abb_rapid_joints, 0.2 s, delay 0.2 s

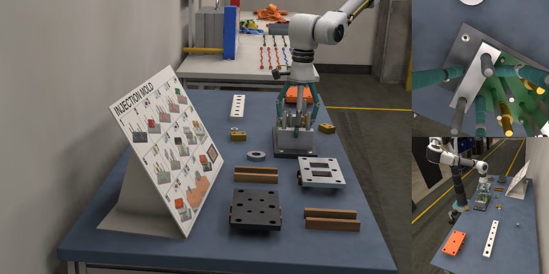R joints 82 63 -110 113 74 -66 146, 502 -330 64, 2 1 -100, -4 -100 -1, 46, tips 0 -31 199, 25 14 199, -25 15 199. Torso joints 470. Base. Camera 625 1095 532, 9 -94 -33, -100 -10 1
MoveAbsJ [82.4,62.8,-109.7,112.8,74.3,-66.2,146.1], vmax, fine, tool0;
g_MoveTo 46.4;
Set_thumb [0.0,-31.0,199.5];
Set_index [25.0,14.2,199.2];
Set_middle [-24.8,14.9,199.2];
Set_torso [469.8];
Set_base [0.0,0.0,0.0];

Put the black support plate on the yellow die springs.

MoveAbsJ [84.5,64.0,-108.3,114.6,76.2,-69.0,145.8], vmax, fine, tool0;
g_MoveTo 64.2;
Set_thumb [0.0,-40.7,199.4];
Set_index [35.0,20.2,199.2];
Set_middle [-35.8,20.9,199.2];
Set_base [0.0,-0.1,0.0];
